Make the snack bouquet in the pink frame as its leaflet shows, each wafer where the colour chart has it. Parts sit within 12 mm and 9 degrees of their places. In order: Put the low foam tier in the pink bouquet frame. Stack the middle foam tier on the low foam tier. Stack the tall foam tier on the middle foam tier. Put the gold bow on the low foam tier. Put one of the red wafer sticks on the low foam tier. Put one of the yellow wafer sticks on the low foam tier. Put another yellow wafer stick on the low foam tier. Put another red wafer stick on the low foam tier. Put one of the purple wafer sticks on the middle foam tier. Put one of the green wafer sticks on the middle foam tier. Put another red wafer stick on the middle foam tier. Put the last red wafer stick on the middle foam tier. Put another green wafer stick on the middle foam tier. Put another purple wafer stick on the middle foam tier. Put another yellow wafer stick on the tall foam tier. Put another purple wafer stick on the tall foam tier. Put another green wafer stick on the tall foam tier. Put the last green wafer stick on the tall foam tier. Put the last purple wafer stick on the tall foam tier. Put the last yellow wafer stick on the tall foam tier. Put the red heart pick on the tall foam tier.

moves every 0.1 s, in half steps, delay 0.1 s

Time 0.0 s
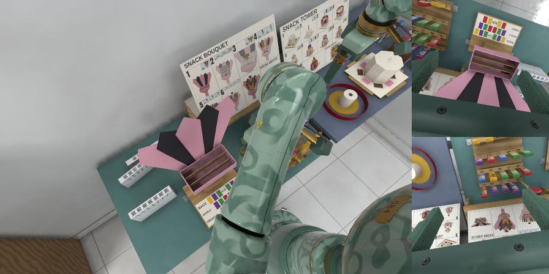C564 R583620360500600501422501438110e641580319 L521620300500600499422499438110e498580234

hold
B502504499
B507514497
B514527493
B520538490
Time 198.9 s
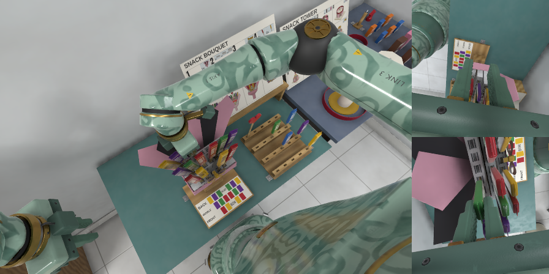C564 R475638312509599508558502419012e538571329 L429619257514598512443499582022e416566179

hold
hold
R499500498
hold
hold
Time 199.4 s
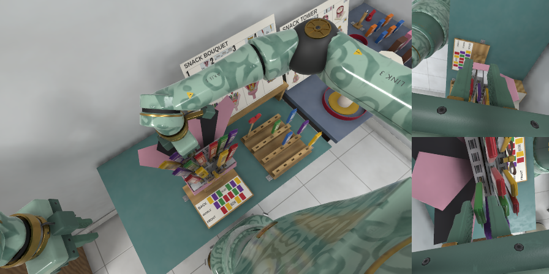C564 R475638312509599508558502419022e538571329 L429619257514598512443499582022e416566179

hold
R499470498
R502446499
R529450518
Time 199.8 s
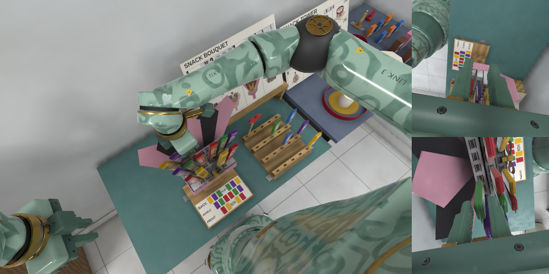C564 R475636311509599508558502419022e538570329 L429619257514598512443499582022e416566179

R562470537499500503500
R581488550497502503500
R589500556497502503512
R589504556
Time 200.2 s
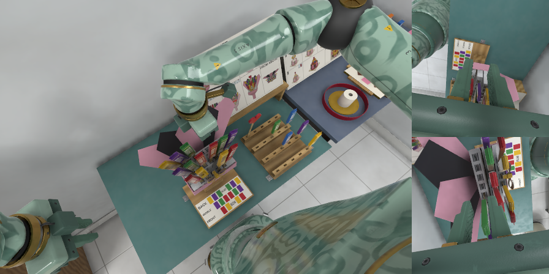C564 R488629320507600507558502418024e550565338 L429619257514598512443499582022e416566179

R588508554498500501500
R588516552497500503500
R588526552
R583538549498500501500
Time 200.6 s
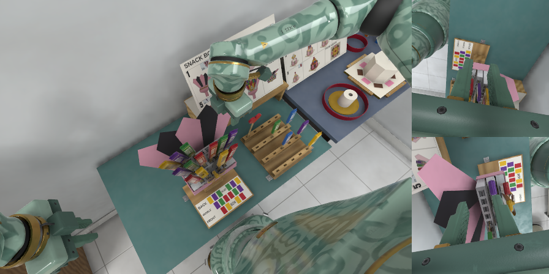C564 R505631330504600506558502418034e572566346 L429619257514598512443499582022e416566179

R577550545498500501500
R571560538499500503500
R568570535499500503500
R563576533498500501500
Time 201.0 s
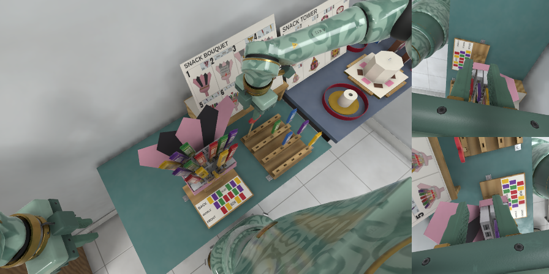C564 R523643341502600504558502418034e590571349 L429619257514598512443499582022e416566179

R560578529498500501500
R558580530499500503500
R558580530499502503500
R558580530499502503500
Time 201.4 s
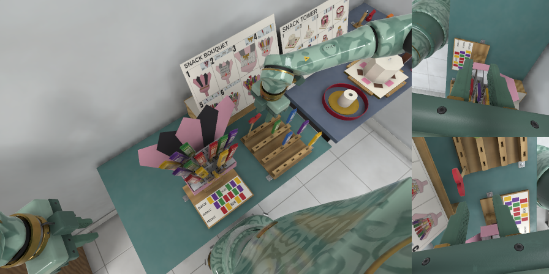C564 R535659348502600502558501418034e603580347 L429619257514598512443499582022e416566179

R558578530499500503500
R558576532e529524487
R558570532501500502500e525520488
R549556530e520518490
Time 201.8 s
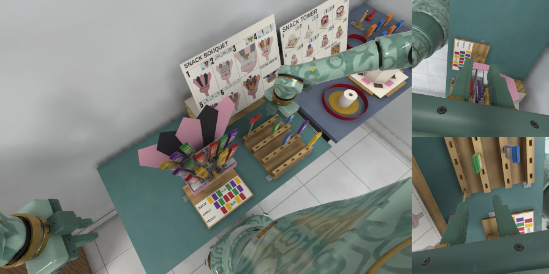C564 R549678356500600501558501418034e610587344 L429618257514598512443499582022e416566179

R539542525e514514491
R521522514
hold
R500498500
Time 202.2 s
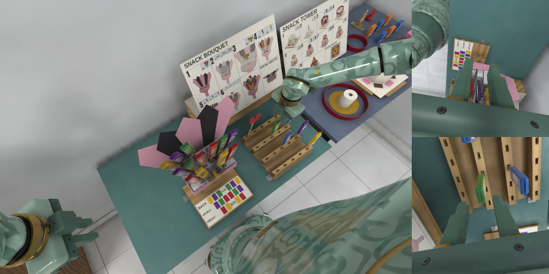C564 R556686360499600501558501418034e613590342 L429618257514598512443499582022e416566179

R500498500
R500502500500500500497
R500514500500500500496
R500526500
